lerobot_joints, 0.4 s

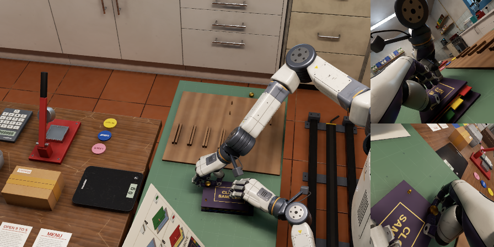R joints 86 52 -115 108 40 -43 69, 552 -208 24, -1 1 -100, 97 24 0, 6, tips 17 32 106, 18 61 108, 7 45 63, -10 42 56, -22 41 51. L joints 17 4 -72 102 -51 -54 67, 442 -181 49, 63 -31 -71, -64 31 -70, 14, tips 15 -33 124, 21 -62 126, 4 -62 125, -12 -63 122, -28 -65 109. Torso joints 686. Base. Camera 378 761 1304, 17 -69 -71, -98 -20 -4
{"right_j1.pos": 85.8, "right_j2.pos": 52.2, "right_j3.pos": -114.9, "right_j4.pos": 107.6, "right_j5.pos": 40.2, "right_j6.pos": -42.7, "right_j7.pos": 68.7, "right_grip.pos": 6, "right_thumb_x.pos": 17.4, "right_thumb_y.pos": 32.3, "right_thumb_z.pos": 105.7, "right_index_x.pos": 18.2, "right_index_y.pos": 60.9, "right_index_z.pos": 107.6, "right_middle_x.pos": 6.5, "right_middle_y.pos": 44.9, "right_middle_z.pos": 62.6, "right_ring_x.pos": -10.0, "right_ring_y.pos": 42.1, "right_ring_z.pos": 56.1, "right_little_x.pos": -21.7, "right_little_y.pos": 41.4, "right_little_z.pos": 51.2, "left_j1.pos": 17.2, "left_j2.pos": 4.0, "left_j3.pos": -72.4, "left_j4.pos": 101.9, "left_j5.pos": -51.2, "left_j6.pos": -53.8, "left_j7.pos": 67.3, "left_grip.pos": 15, "left_thumb_x.pos": 15.3, "left_thumb_y.pos": -33.0, "left_thumb_z.pos": 123.8, "left_index_x.pos": 21.0, "left_index_y.pos": -62.4, "left_index_z.pos": 125.8, "left_middle_x.pos": 4.1, "left_middle_y.pos": -61.9, "left_middle_z.pos": 125.3, "left_ring_x.pos": -12.5, "left_ring_y.pos": -63.1, "left_ring_z.pos": 121.7, "left_little_x.pos": -27.5, "left_little_y.pos": -64.6, "left_little_z.pos": 109.2, "t1.pos": 685.5, "forward.pos": 0.0, "left.pos": 0.0, "turn_left.pos": 0.0}

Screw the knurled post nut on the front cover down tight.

{"right_j1.pos": 77.9, "right_j2.pos": 40.3, "right_j3.pos": -105.0, "right_j4.pos": 104.8, "right_j5.pos": 38.8, "right_j6.pos": -83.3, "right_j7.pos": 113.4, "right_grip.pos": 0, "right_thumb_x.pos": 18.6, "right_thumb_y.pos": 39.8, "right_thumb_z.pos": 101.9, "right_index_x.pos": 20.0, "right_index_y.pos": 52.2, "right_index_z.pos": 103.7, "right_middle_x.pos": 6.5, "right_middle_y.pos": 44.4, "right_middle_z.pos": 63.2, "right_ring_x.pos": -10.5, "right_ring_y.pos": 41.6, "right_ring_z.pos": 56.6, "right_little_x.pos": -21.0, "right_little_y.pos": 40.6, "right_little_z.pos": 51.8, "left_j1.pos": 17.1, "left_j2.pos": 4.2, "left_j3.pos": -72.3, "left_j4.pos": 99.8, "left_j5.pos": -51.8, "left_j6.pos": -53.0, "left_j7.pos": 68.5, "left_grip.pos": 42, "left_thumb_x.pos": 9.3, "left_thumb_y.pos": -7.1, "left_thumb_z.pos": 125.8, "left_index_x.pos": 21.0, "left_index_y.pos": -62.6, "left_index_z.pos": 125.9, "left_middle_x.pos": 4.1, "left_middle_y.pos": -61.9, "left_middle_z.pos": 125.3, "left_ring_x.pos": -12.5, "left_ring_y.pos": -63.7, "left_ring_z.pos": 121.8, "left_little_x.pos": -27.5, "left_little_y.pos": -64.5, "left_little_z.pos": 109.3, "t1.pos": 687.7, "forward.pos": 0.0, "left.pos": -0.1, "turn_left.pos": 0.0}
